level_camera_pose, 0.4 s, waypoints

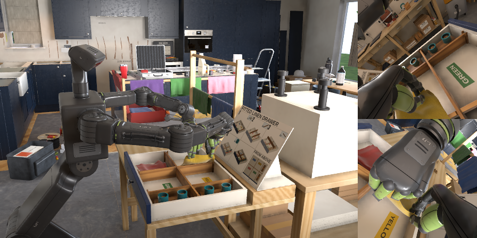R 151 580 1392, 0 100 2, -31 -2 95, 0, tips 16 31 124, 24 45 124, 7 45 125, -10 43 56, -22 42 51. L 59 580 1364, 1 100 -1, -32 2 95, 0, tips 16 -34 124, 24 -50 124, 8 -47 125, -10 -43 56, -22 -42 51. Base. Camera 717, 0 28 96, 100 0 0
R538645598500600502469498595000t500500500i500500500m500500500r500500500l500500500 L515645591501600499468502595000t500500500i500500500m500500500r500500500l500500500 B500500500

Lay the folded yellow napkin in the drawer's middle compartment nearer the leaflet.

R542657584t501519494i496493497m498492495 L518657577t502481493i497507497m497510494l501501501
